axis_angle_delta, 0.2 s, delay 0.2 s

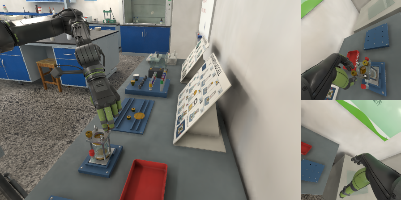R 502 -148 423, 0 0 -100, 100 0 0, 96, tips 15 -12 123, 21 106 124, 4 106 125, -13 107 122, -28 104 102. L 473 284 140, 12 4 -99, -81 59 -8, 25, tips 15 -27 124, 23 -67 126, 6 -67 125, -10 -40 66, -21 -39 60. Base. Camera 787 -55 467, -38 79 -48, 90 44 1

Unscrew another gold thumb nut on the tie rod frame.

right position: 0.0 0.0 0.0; rotation: 0.95 -0.31 -0.01 0.1
left position: 0.1 0.2 0.0; rotation: -0.01 -0.01 -1.00 27.5; thumb: 0.0 0.0 0.0; index: 0.0 0.0 0.0; middle: 0.0 0.0 0.0; ring: 0.0 0.0 0.0; little: 0.0 0.0 0.0
base: 0.0 0.0 0.0
